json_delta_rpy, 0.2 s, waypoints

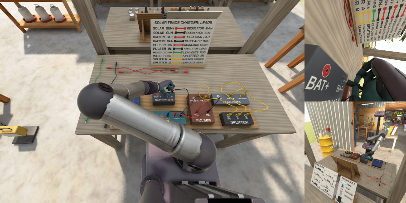R 437 21 948, -27 -74 -62, 93 -37 3, 0, tips 16 36 106, 18 57 108, 7 45 62, -10 43 56, -22 41 51. Base. Head 0 62. Camera 5 154 1642, 47 0 -88, 0 -100 0

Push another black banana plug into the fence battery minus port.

{"arm": {"position": {"x": 3.7, "y": 10.0, "z": -4.5}, "rotation": {"roll": 0.4, "pitch": 0.1, "yaw": 0.3}, "thumb": {"thumb_x": 4.3, "thumb_y": 21.3, "thumb_z": -13.7}, "index": {"index_x": 5.3, "index_y": -23.0, "index_z": -19.1}, "middle": {"middle_x": 0.0, "middle_y": 0.0, "middle_z": -0.1}, "ring": {"ring_x": -0.1, "ring_y": 0.3, "ring_z": -0.2}, "little": {"little_x": 0.6, "little_y": -0.9, "little_z": 0.7}}, "base": {"forward": 0.0, "left": 0.3, "turn_left": 0.0}}
